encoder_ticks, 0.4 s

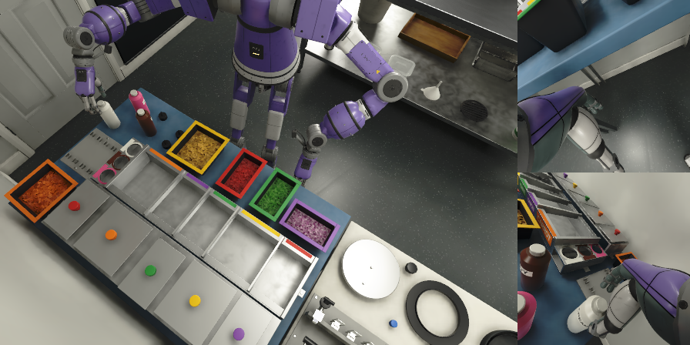R joints -7 57 32 99 75 -69 -25, 368 -491 989, 0 0 -100, 97 25 0, 63, tips 15 8 125, 23 86 126, 6 86 125, -10 40 66. L joints 30 66 -73 109 15 -44 72, 273 279 750, -25 0 -97, -97 1 25, 96, tips 15 12 123, 21 -106 124, 4 -106 125, -13 -107 122. Torso joints 518. Base. Camera 882 268 1894, -43 -12 -89, -32 95 3
1972,2691,2415,3175,2903,1263,1761,63,15,8,125,23,86,126,6,86,125,-10,40,66,2384,2798,1221,3292,2215,1543,2869,96,15,12,123,21,-106,124,4,-106,125,-13,-107,122,518,0,0,2048

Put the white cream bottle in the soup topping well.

1979,2664,2375,3146,2886,1304,1727,55,15,11,125,23,82,126,6,81,125,-10,41,65,2384,2798,1221,3292,2215,1543,2869,96,15,12,123,21,-106,124,4,-106,125,-13,-107,122,518,0,0,2048
